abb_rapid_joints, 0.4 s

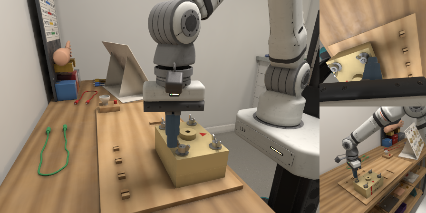R joints -20 25 102 0 54 126, 550 177 114, 0 0 -100, 96 -28 0, 0. Torso joints 467. Camera 692 520 328, -30 -89 -35, -95 32 0
MoveAbsJ [-19.8,24.5,101.7,-0.1,53.8,126.1], vmax, fine, tool0;
g_MoveTo 0.0;
Set_torso [467.5];

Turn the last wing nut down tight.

MoveAbsJ [-20.3,20.4,108.2,-0.4,51.7,118.3], vmax, fine, tool0;
